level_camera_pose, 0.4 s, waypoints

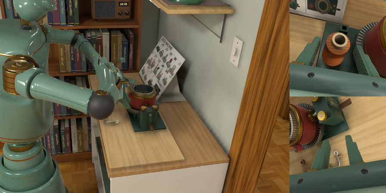R -38 696 1212, 43 84 33, 7 33 -94, 30. L -32 765 1525, 76 62 19, 23 1 -97, 66. Base. Camera 882, 3 48 88, 100 -6 0
R490674553543584533507533406030 L492691631576562519523501403066 B500500500

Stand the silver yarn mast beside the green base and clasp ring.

R479684570520591536462541417030 L483681629576563517520501402066
